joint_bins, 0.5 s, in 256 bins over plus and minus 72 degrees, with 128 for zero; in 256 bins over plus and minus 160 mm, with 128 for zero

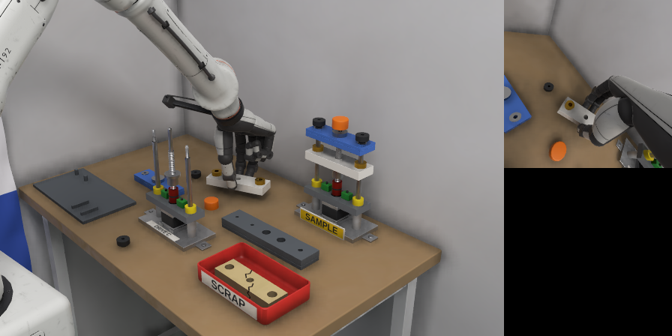R joints -5 39 96 37 12 -52, 749 110 41, 0 0 -100, 96 29 -1, 37, tips 22 39 176, 33 97 178, 9 97 177, -14 58 84, -30 58 76. Torso joints 531. Base. Camera -166 -754 651, 67 61 -42, 66 -75 -1

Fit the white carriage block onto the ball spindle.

128 127 128 125 129 130 42 127 119 133 129 132 130 128 132 130 128 130 126 128 129 126 128 128 128 128
